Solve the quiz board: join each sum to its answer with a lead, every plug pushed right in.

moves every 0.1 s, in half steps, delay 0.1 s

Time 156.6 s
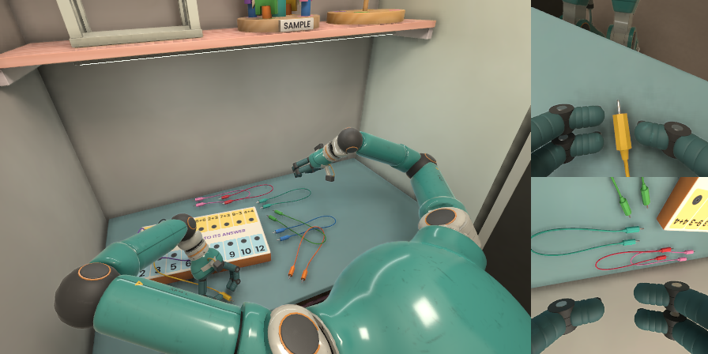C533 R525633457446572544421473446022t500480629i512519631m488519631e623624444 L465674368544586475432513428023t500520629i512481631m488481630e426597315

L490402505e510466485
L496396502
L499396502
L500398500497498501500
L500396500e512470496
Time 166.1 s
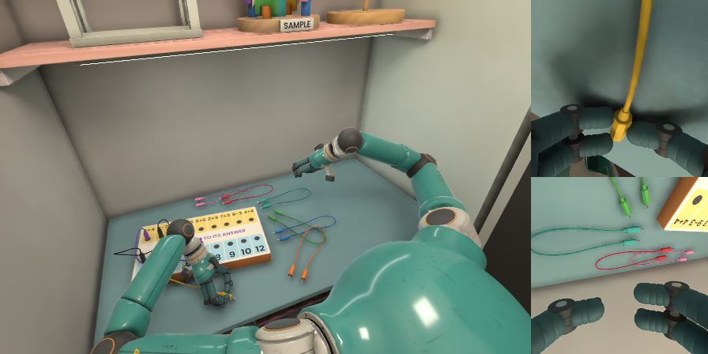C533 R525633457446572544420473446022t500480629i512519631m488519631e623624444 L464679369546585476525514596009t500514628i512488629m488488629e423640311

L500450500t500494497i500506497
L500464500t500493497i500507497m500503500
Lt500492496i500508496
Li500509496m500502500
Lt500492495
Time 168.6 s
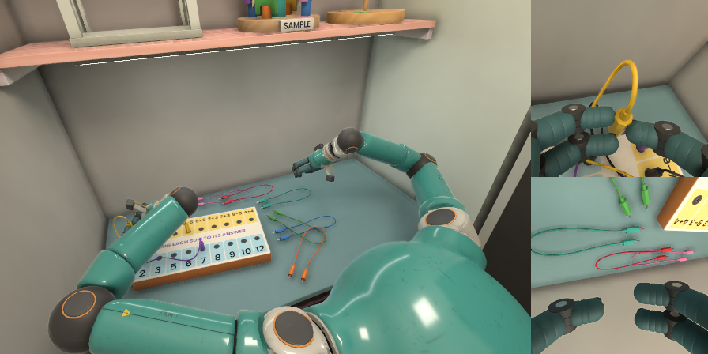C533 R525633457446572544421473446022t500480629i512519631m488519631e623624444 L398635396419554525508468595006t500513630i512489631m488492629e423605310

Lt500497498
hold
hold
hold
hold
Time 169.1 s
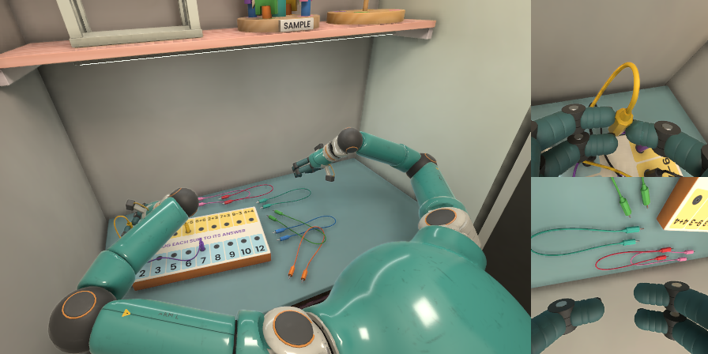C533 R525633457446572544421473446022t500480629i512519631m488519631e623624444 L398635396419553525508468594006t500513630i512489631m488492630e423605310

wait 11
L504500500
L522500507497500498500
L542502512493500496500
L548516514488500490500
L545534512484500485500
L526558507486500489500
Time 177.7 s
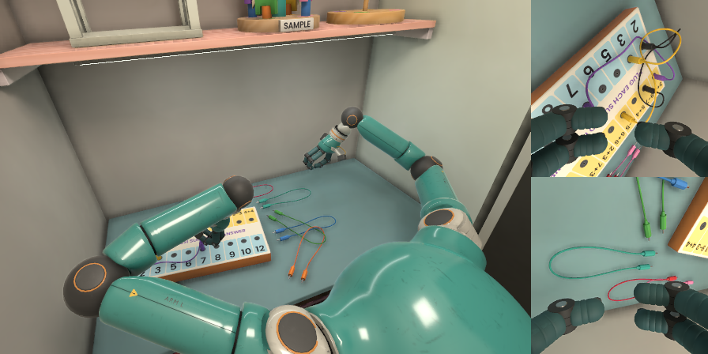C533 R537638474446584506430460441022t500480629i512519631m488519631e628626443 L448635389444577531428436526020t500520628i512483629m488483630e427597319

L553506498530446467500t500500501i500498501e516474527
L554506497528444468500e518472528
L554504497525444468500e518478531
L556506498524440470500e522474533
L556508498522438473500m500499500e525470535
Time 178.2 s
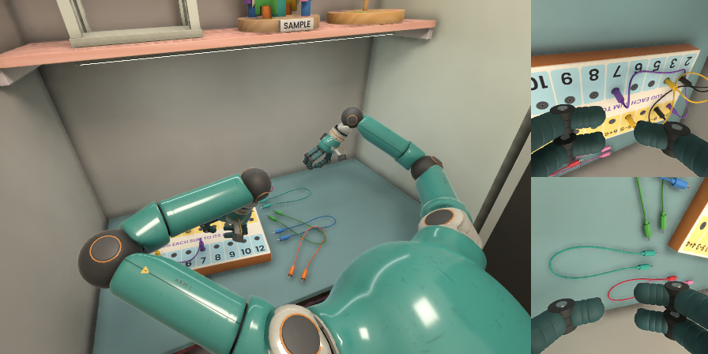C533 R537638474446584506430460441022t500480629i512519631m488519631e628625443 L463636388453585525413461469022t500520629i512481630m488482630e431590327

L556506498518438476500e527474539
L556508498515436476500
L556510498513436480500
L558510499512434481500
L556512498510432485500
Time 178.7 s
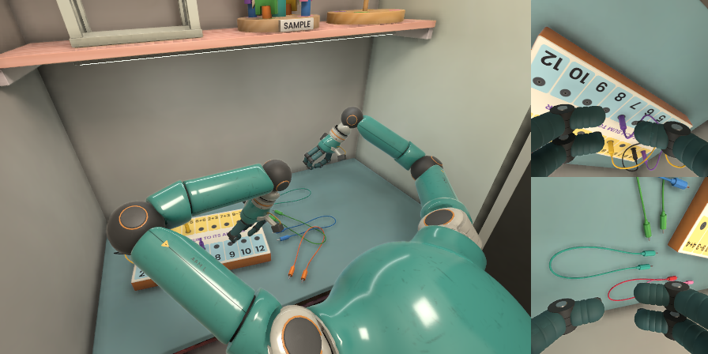C533 R537638474446584506430460441022t500480629i512519631m488519631e628626443 L479638387460591512443486419022t500520629i512481630m488481630e439584339

L555512499508432488500e538488545
L555514499505432492500e540488545
L553514498503430495500e542494546
L552516500501430498500e543494544
L550518499499430502500e545494541
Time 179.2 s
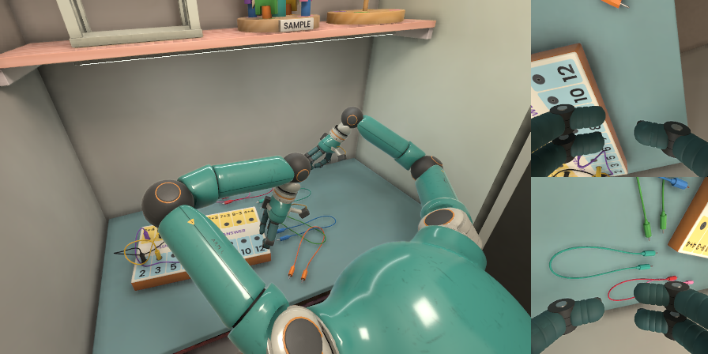C533 R537638474446584506430460441022t500480629i512519631m488519631e628626443 L494642387466594492504493400022t500520629i512481630m488481630e449582352

L550518499498430506500
L550520499497432508500
L548522500495432511500
L543526499493434515500
L543528499491434518500
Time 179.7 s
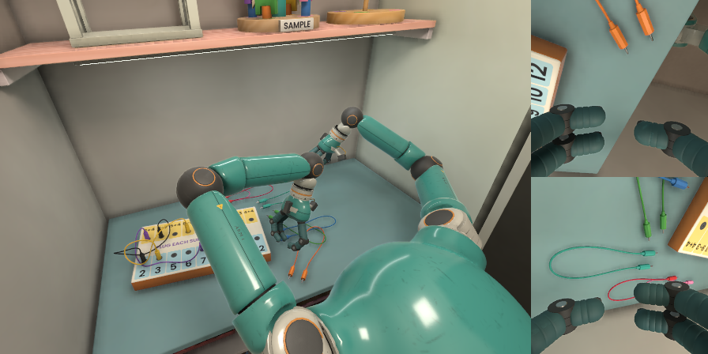C533 R537638474446584506430460441022t500480629i512519631m488519631e628626443 L508648386471590468564493424022t500520629i512481630m488481630e462582363

L542530501492434521500e551512535
L539532501489436524500e551512532
L536536499487438527500
L532544499486440529500
L527550498486444529500
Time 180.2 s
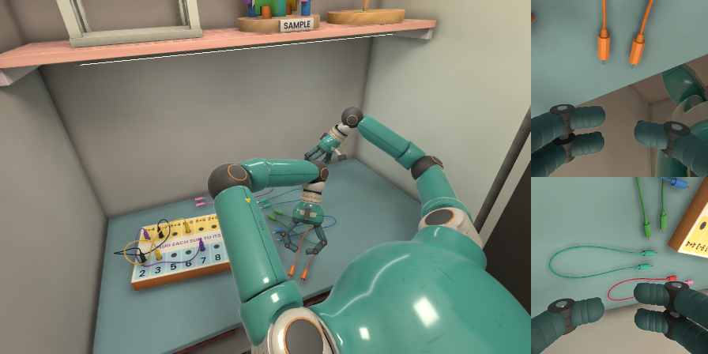C533 R537638474446584506430460441022t500480629i512519631m488519631e628625443 L519656385479579443596507475022t500520629i512481630m488481630e476586373

L519550500490462522500
L512546500495482511500
L504526500
L500508500
L500500500500500500500
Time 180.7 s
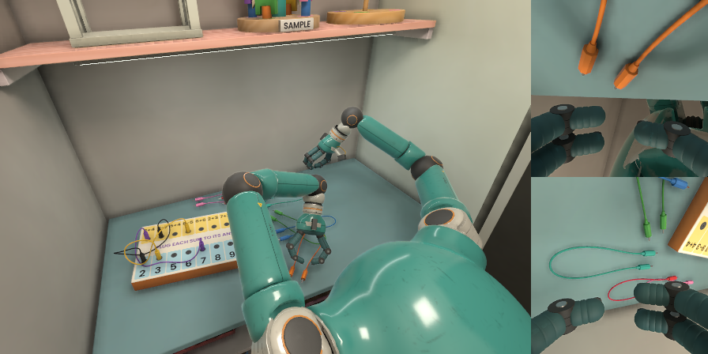C533 R537638474446584506430460441022t500480629i512519631m488519631e628625443 L523667385484573433598520498022t500520629i512481630m488481630e482595378

hold
L500502500
L498512499502502501500
L498522499502506504500
L499532497503510507500
L498538496504512509500
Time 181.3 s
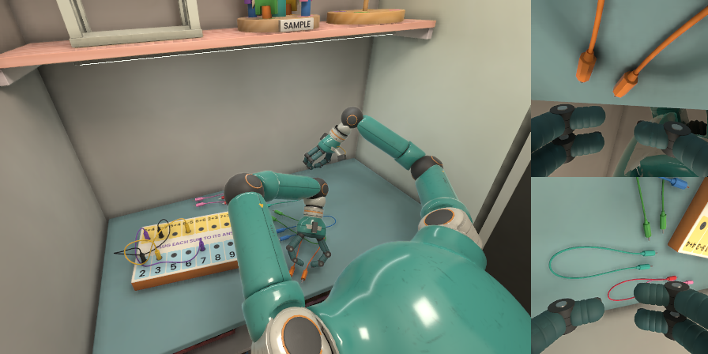C533 R537638474446584506430459441022t500480629i512519631m488519631e628625443 L522670385480573435597522495022t500520629i512481630m488481630e483596379

L498534496503510507500e519510507
L498528499502506504500e514506504
L500526500
L500520500
L500510500
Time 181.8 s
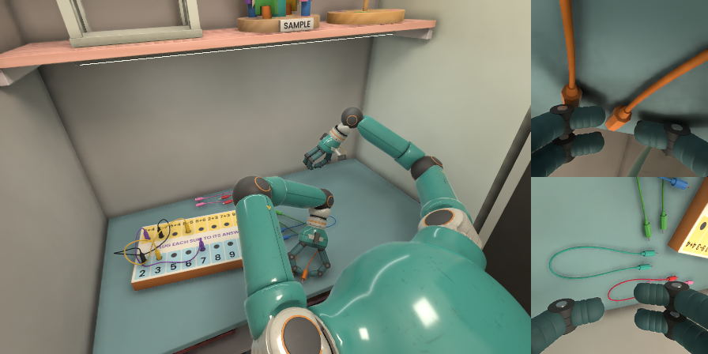C533 R537638474446584506430459441022t500480629i512519631m488519631e628626443 L522678384473573437596527489022t500520629i512481630m488481630e487599381

L499508502
Lt500496501i500505500m500505500
hold
Lt500496501i500505500m500505500
Lt500496500i500505500m500505500
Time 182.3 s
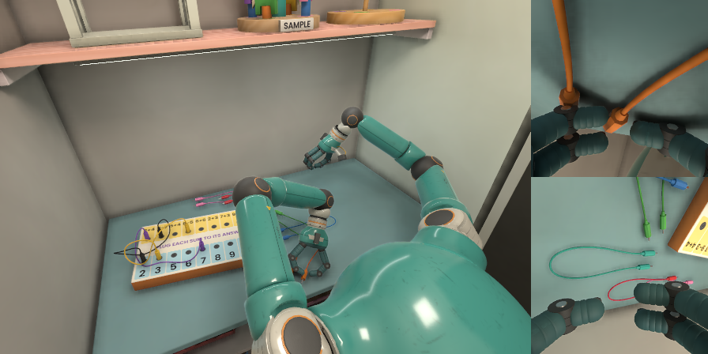C533 R537638474446584506430459441022t500480629i512519631m488519631e628626443 L522679385473573438596526489015t500516629i512484631m488485630e487600381

Li500505500m500505500
Lt500497500
Lt500498499i500502499m500502499
Lt500493495i500507496m500506496
Lt500488491i500512493m500510494
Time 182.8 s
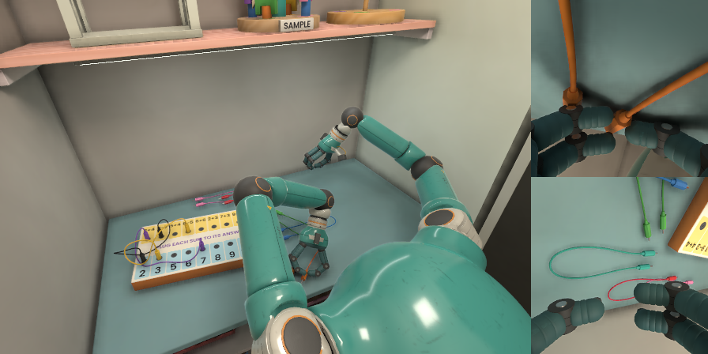C533 R537638474446584506430459441022t500480629i512519631m488519631e628626443 L522679385472573438596527490007t500513629i512487630m488490630e487600381

Lt500489492i500512494m500508495
Lt500489494m500505498
Lt500492496i500512495m500501501
Lt500494497i500511496m500499502
L498504499t500496498i500509497m500497503
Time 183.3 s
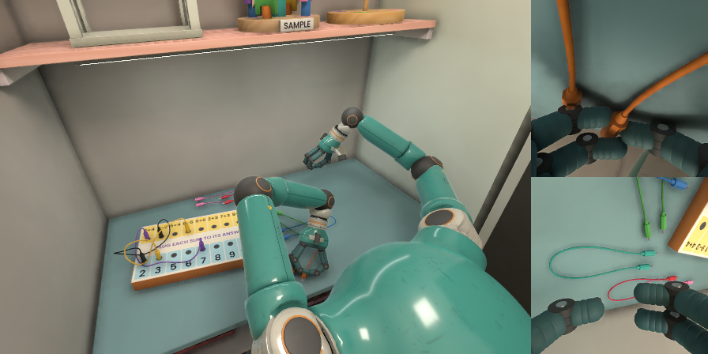C533 R537638474446584506430459441022t500480629i512519631m488519631e628626443 L522679385472573438596528490000t500510628i512486630m488499625e487600381

L498500499t500498499i500508497m500496503
L497492501t500499500i500506498m500495503
L498476499t500501500
L500454500t500501500i500504498m500496502
L500456500
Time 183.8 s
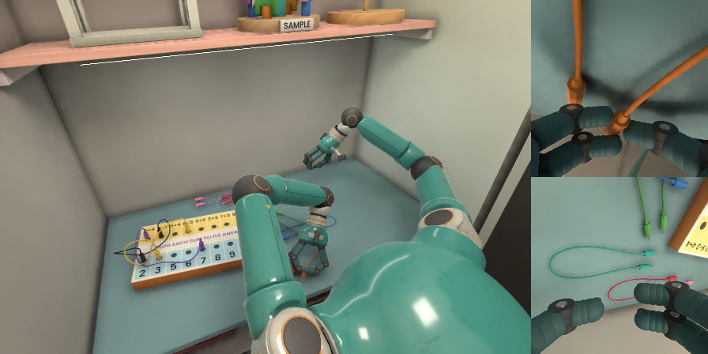C533 R537638474446584506430459441022t500480629i512519631m488519631e628626443 L522675385473573438596527490004t500512629i512488631m488494628e487598380

L500476500m500497502
Lm500498501
hold
hold
L512484500499500497500t500498499m500501500
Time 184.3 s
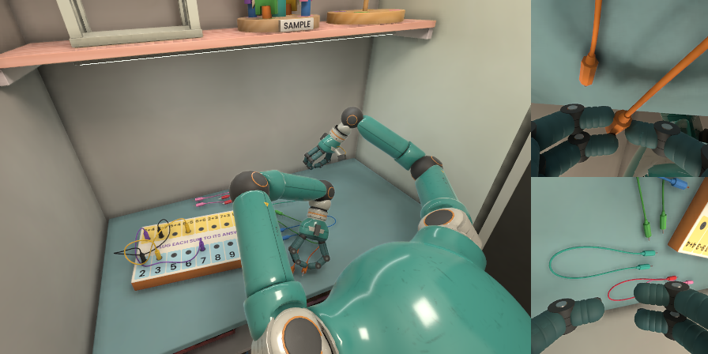C533 R537638474446584506430459441022t500480629i512519631m488519631e628626443 L522670385473573437596527490006t500513630i512488631m488492629e486595379

L522462502500500493500i500504498
L535432505506504475500t500497499
L542408505512508455500e462450471
L536394506517510444500e446446461
L529392511518512442500i500505498
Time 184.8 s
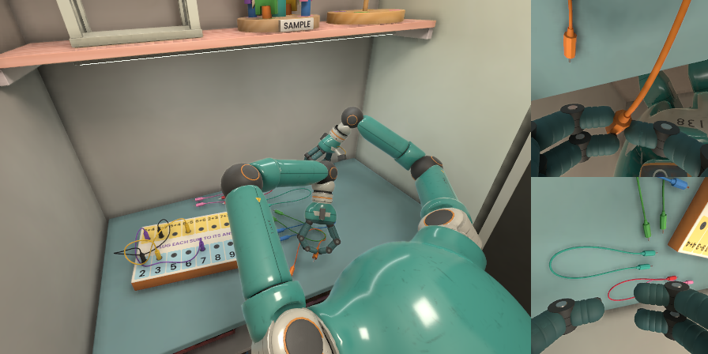C533 R537638474446584506430459441022t500480629i512519631m488519631e628626443 L530654386489582443599504486005t500513630i512488631m488493629e482588375

L517394514522514443500
L505400515527514443500
L493408519529514443500e419512460
L482422521532516447500e422526462
L465438525536516452500t500499500i500504498
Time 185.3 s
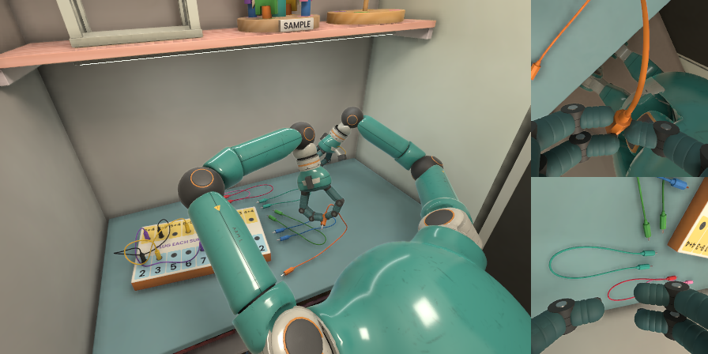C533 R537638474446584506430459441022t500480629i512519631m488519631e628626443 L533626391530588464585458467005t500513630i512488631m488493629e463582364

L453454529539514454500
L438474534541512455500m500499500
L424490537544512457500m500499501
L414506538544510461500i500503498
L409518539543508466500
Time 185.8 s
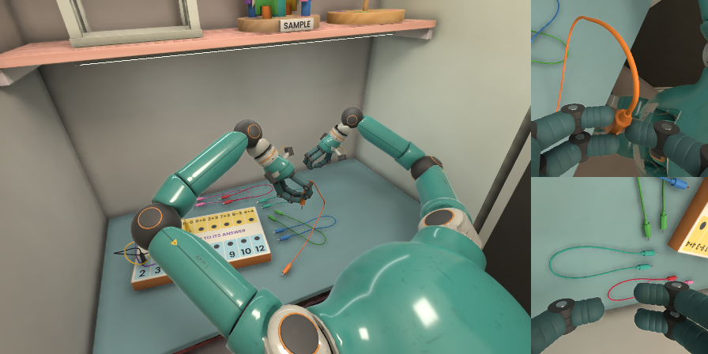C533 R537638474446584506430459441022t500480629i512519631m488519631e628626443 L520617399560579489560446441006t500513630i512488631m488493629e441594350

L405528541542506472500e452562446
L402536542538506477500e460556451
L400540541533504481500
L400544541530502483500
L402546542525502487500
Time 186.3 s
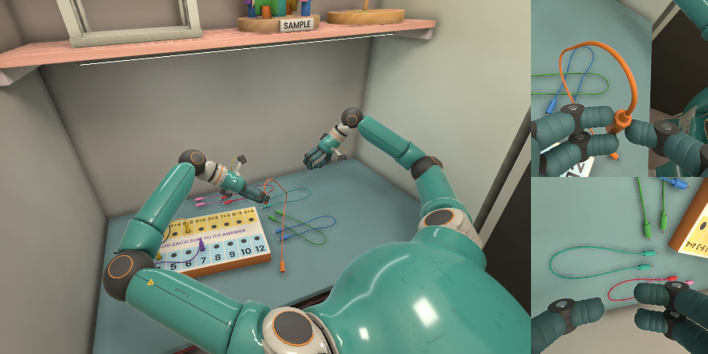C533 R537638474446584506430459441022t500480629i512519631m488519631e628626443 L494625411578561512544459420006t500513630i512488631m488492630e429612336

L406546540518500490500m500499500
L428534530510500495500
L454522520
L479510510
Lt500498498i500504498
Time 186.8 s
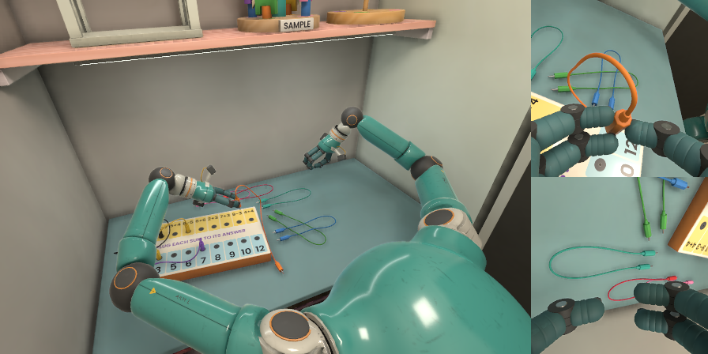C533 R537638474446584506430460441022t500480629i512519631m488519631e628626443 L472635420583553519540468414006t500513630i512488631m488492630e428621336

hold
hold
Lt500498499
Lm500501500
L498500499
L485500486500500504500e494488487
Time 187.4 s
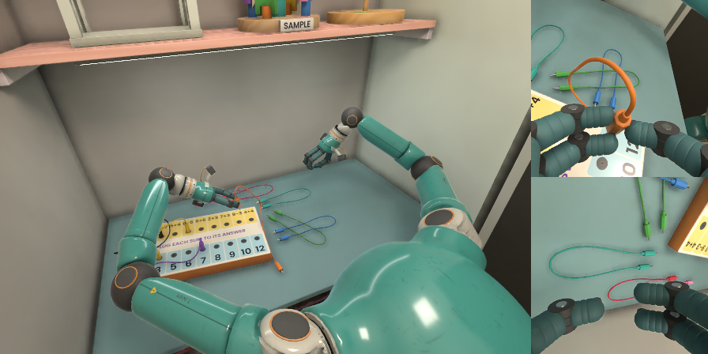C533 R537638474446584506430459441022t500480629i512519631m488519631e628626443 L472635420583553519541468414006t500513630i512488631m488492630e428621337

L472500470499500509500e488482471
L465508461499500516500
L465524461499500523500m500499501
L476548475499500521500
L490572489499500513500
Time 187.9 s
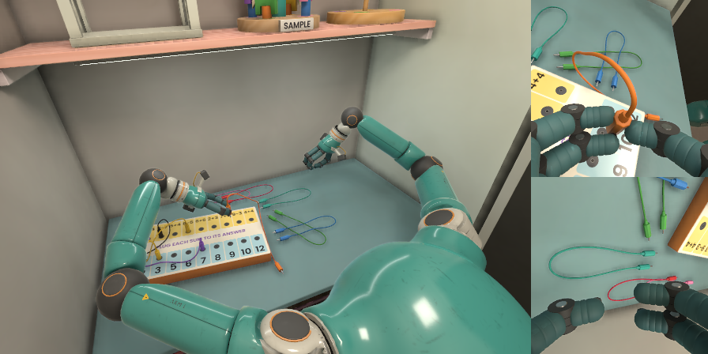C533 R537638474446584506430459441022t500480629i512519631m488519631e628626443 L464637413576563519544473415006t500513630i512488631m488493630e426618329

L498584499
L500584500
L501572498e499524494
L500552500
L500528500
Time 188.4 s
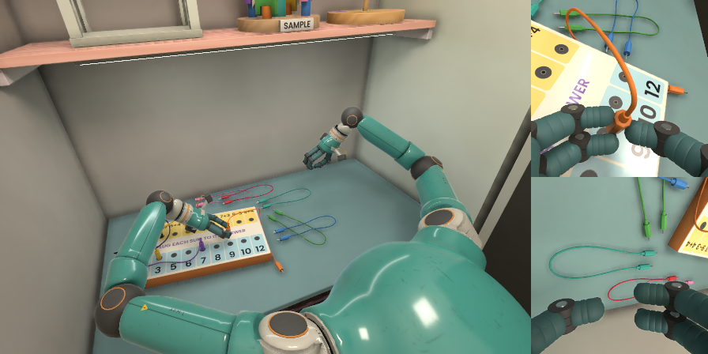C533 R537638474446584506430459441022t500480629i512519631m488519631e628626443 L463658411572567519546475415006t500513630i512488631m488492630e425625326

hold
hold
hold
L499502502
L499506502
L502508501
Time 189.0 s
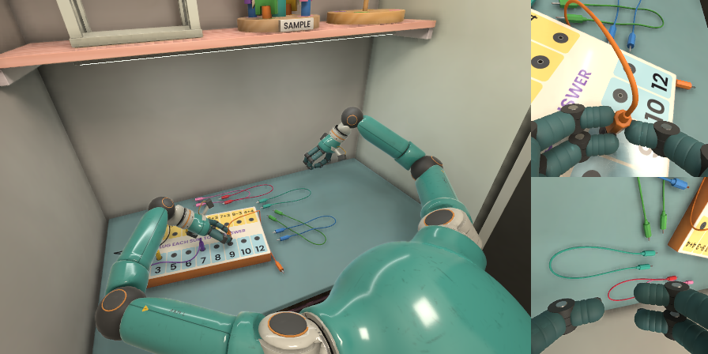C533 R537638474446584506430459441022t500480629i512519631m488519631e628626443 L463662411572567519546475415006t500513630i512488631m488492630e425627326

L502508501t500497499i500505497m500501500
L500508500500500504500t500494497i500508495m500503498
L500506500499500509500t500490494i500511493m500506496
L500506500498500515500
L498508499494500520500t500493496i500509494m500501499
